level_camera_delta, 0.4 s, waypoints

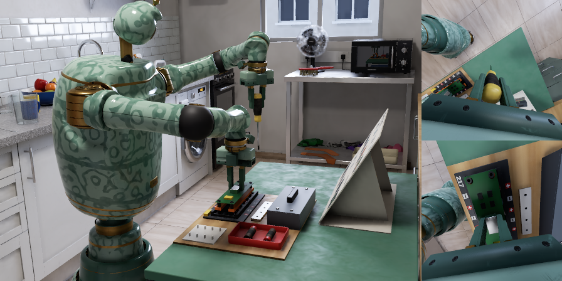R 63 498 1429, 0 100 0, 93 0 -37, 23. L 153 294 1712, -2 100 5, 92 -1 39, 29. Base. Camera 568, -1 24 97, 100 3 0

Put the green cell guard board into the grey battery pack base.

R500503500500500500477 L500500500500500500490 B500500500
